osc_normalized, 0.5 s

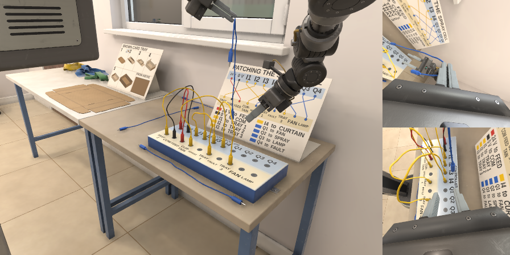R 591 -203 918, -11 63 -77, 99 17 0, 36. L 580 -104 1196, 70 -49 -51, 32 -42 85, 2. Base. Camera -83 -601 1208, 65 64 -40, 70 -71 1

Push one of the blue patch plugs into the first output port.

[0.000, 0.000, 0.000, 0.000, 0.000, 0.000, 0.35, -0.147, -0.334, -0.166, -0.075, 0.010, 0.063, 1.00, 0.000, 0.000, 0.000]
